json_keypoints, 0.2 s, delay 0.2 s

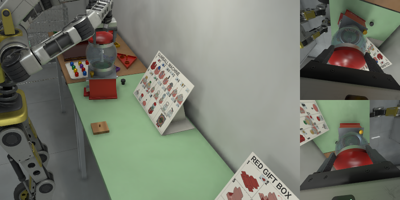R 485 109 356, 0 19 -98, -100 1 0, 93. L 485 242 357, 0 -36 -93, 100 0 0, 94. Base. Camera 77 -1436 1024, 34 77 -54, 93 -38 5
{"right": {"points": [484.9, 86.4, 474.1, 541.5, 108.8, 356.1, 428.0, 109.4, 356.4]}, "left": {"points": [484.3, 285.1, 468.6, 541.4, 242.2, 356.7, 427.8, 241.7, 356.6]}, "base": [0.0, 0.0, 0.000]}

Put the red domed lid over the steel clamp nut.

{"right": {"points": [484.0, 90.3, 469.5, 539.9, 114.9, 352.1, 428.2, 115.5, 352.1]}, "left": {"points": [484.2, 281.1, 462.9, 540.1, 236.3, 351.6, 428.5, 236.3, 351.5]}, "base": [0.1, 0.0, 0.000]}
